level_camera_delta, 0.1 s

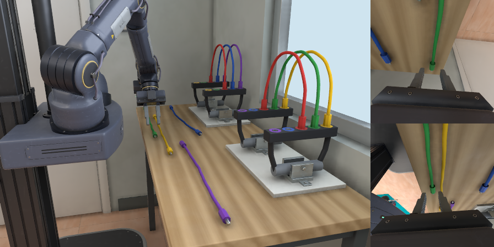R -129 323 1074, 11 86 -49, 98 0 21, 30. L -210 324 1445, -11 86 49, -97 0 -23, 40. Base. Camera 376, 0 30 96, 100 1 0

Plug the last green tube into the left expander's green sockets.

R504525483501499500494 L496525518500500500487 B500500500
